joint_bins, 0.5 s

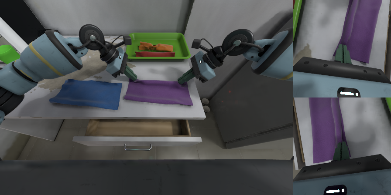R joints 124 51 -91 102 -69 61 -42, 545 -154 152, 2 57 -82, 100 -6 -2, 2. L joints 110 33 -70 92 -82 73 -39, 566 57 151, -4 -57 -82, -100 5 2, 2. Torso joints 242. Base. Head 0 57. Camera 233 0 500, 54 0 -84, 0 -100 0

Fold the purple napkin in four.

127 129 127 130 125 126 129 9 126 130 127 132 125 125 129 9 128 128 128 128 128 128
